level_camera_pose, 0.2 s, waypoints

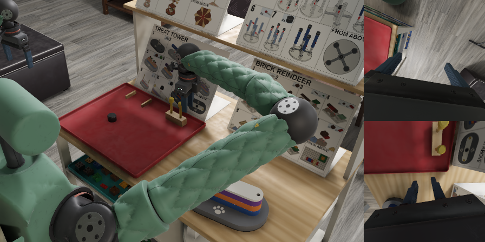R 29 839 1189, 0 100 -1, 49 1 87, 34. L -640 763 1384, 0 100 0, -86 0 52, 110. Camera 989, 1 61 79, 100 -1 0
R507710547500600499549501587034 L340691596500600500414500552110

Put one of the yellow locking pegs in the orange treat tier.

R503710560500600500549500587034
